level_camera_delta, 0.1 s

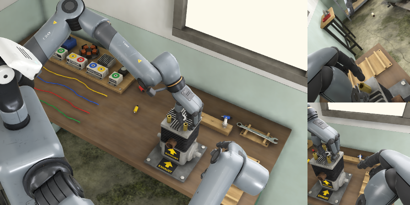R 194 940 683, -48 83 30, 53 0 84, 71, tips 16 -13 122, 29 105 124, 6 44 75, -13 40 66. L 131 1002 881, 0 100 1, -85 -1 52, 10, tips 17 -27 123, 25 -65 125, 6 -43 75, -13 -40 67. Base. Camera 1219, 1 72 70, 100 -2 0

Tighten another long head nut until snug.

R500500500500500500499t500500500i500500500m500500500r500500500 L499500500499461500499t500500500i500500500m500500500r500500500 B500500500
